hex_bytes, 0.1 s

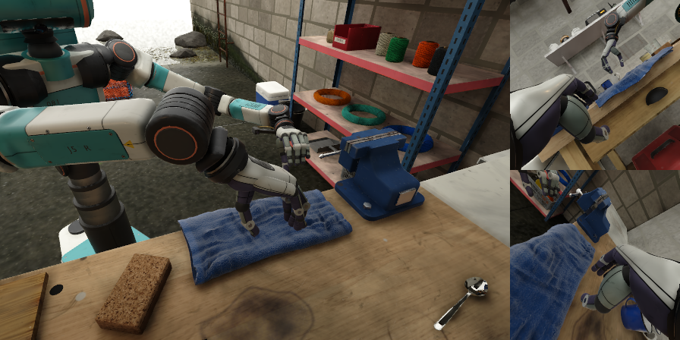R 36 327 312, 14 97 -17, 92 -7 38, 49, tips 15 16 122, 21 80 123, 4 79 123, -13 79 120, -27 81 107. L 102 411 603, 9 63 -77, -9 78 62, 56, tips 15 -12 122, 21 -83 123, 4 -83 123, -12 -83 120, -28 -85 106. Camera 566, 1 58 82, 100 -2 0

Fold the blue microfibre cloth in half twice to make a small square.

8008008008008008007948008008008008008008008008008008008008008008008417B385C7E077C793653800800800800800800800800800800800800800800800
